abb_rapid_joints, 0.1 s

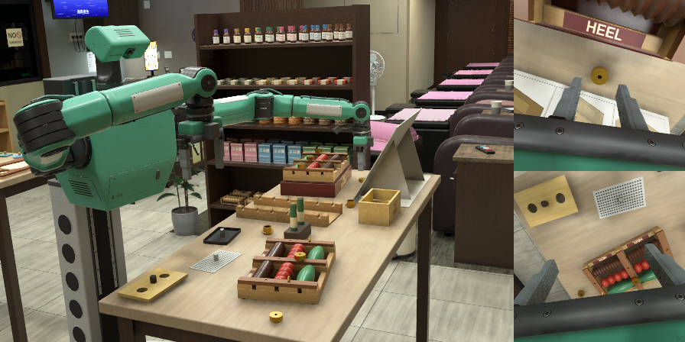R joints 110 35 -87 111 -69 98 -103, 489 -108 271, 0 0 -100, 0 100 0, 110. L joints 97 85 -103 59 94 -84 -6, 448 833 63, 0 0 -100, -35 94 0, 44. Torso joints 568. Base. Camera 1423 -1167 608, -57 78 -24, 81 58 -5
T_ROB_R: MoveAbsJ [110.1,35.1,-87.0,110.7,-69.3,97.5,-102.5], vmax, fine, tool0;
T_ROB_R: g_MoveTo 110.0;
T_ROB_L: MoveAbsJ [96.5,85.1,-103.3,58.6,94.1,-84.0,-6.4], vmax, fine, tool0;
T_ROB_L: g_MoveTo 43.9;
Set_torso [567.5];
Set_base [0.0,0.0,0.0];

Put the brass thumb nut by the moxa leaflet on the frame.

T_ROB_R: MoveAbsJ [110.2,35.1,-87.0,110.8,-69.3,97.5,-102.5], vmax, fine, tool0;
T_ROB_L: MoveAbsJ [100.3,84.9,-110.5,58.5,96.0,-81.0,-3.5], vmax, fine, tool0;
